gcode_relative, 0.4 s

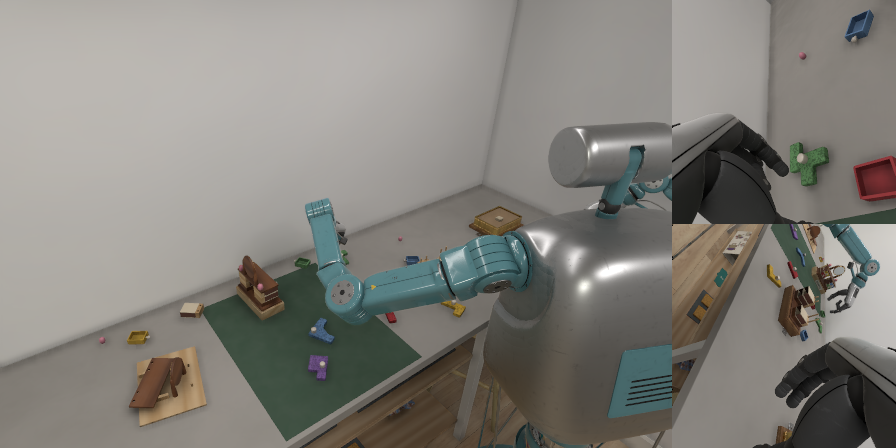R 428 -275 157, 42 1 -91, -2 100 0, 49, tips 15 15 124, 21 79 125, 4 79 125. L 547 477 82, 12 16 -98, -78 62 0, 33, tips 15 -14 124, 15 -80 125, 6 -43 74. Base. Camera -548 667 844, 84 -16 -51, -18 -98 1

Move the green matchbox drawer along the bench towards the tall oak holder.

T1 G91 G1 X0.0 Y0.0 Z0.0 A0.0 B0.0 C0.0 S49.5
T2 G91 G1 X27.6 Y64.9 Z-11.7 A6.7 B-5.3 C6.0 S32.7
